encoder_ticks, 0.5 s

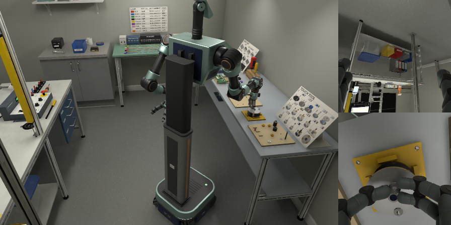R joints 23 -2 67 -3 -91 -39, 541 -221 928, -1 -1 -100, 77 64 -1, 7, tips 0 -14 129, 12 10 131, -12 10 131. L joints -41 7 102 1 -111 84, -27 299 881, -76 10 -64, -14 -99 0, 126, tips 0 75 145, 12 -74 147, -12 -74 147. Torso joints 920. Base. Camera -1138 -912 1964, 60 59 -54, 69 -72 -1
2315,2022,2816,2019,1009,1603,7,0,-14,129,12,10,131,-12,10,131,1584,2132,3214,2064,784,3005,126,0,75,145,12,-74,147,-12,-74,147,920,0,0,2048

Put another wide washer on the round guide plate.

2366,1999,2726,2000,1051,1559,0,0,-11,127,12,8,130,-12,9,129,1584,2132,3214,2064,784,3005,126,0,75,145,12,-74,147,-12,-74,147,920,0,0,2048
